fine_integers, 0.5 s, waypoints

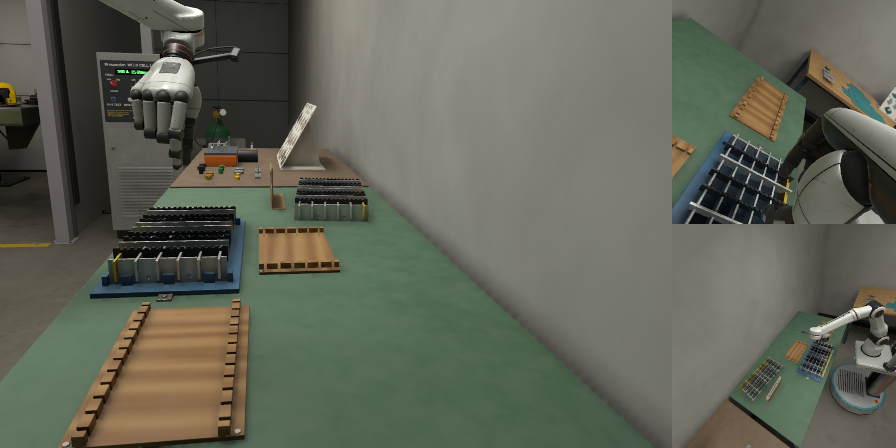R 528 144 206, -2 -4 -100, -30 -95 5, 24, tips 21 34 177, 21 98 178, 9 62 105, -14 57 93, -30 56 84. Base. Camera 482 -863 344, 33 91 -26, 94 -34 2
52820,14400,20622,30607,-4631,-149,2433,2136,3431,17664,2141,9831,17775,923,6155,10523,-1370,5697,9318,-3050,5556,8406,0,0,0

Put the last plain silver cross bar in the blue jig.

52912,14813,20777,30644,-4613,-157,2471,2152,3427,17678,2143,9807,17825,915,6154,10535,-1375,5700,9272,-2998,5558,8391,-1,-9,1
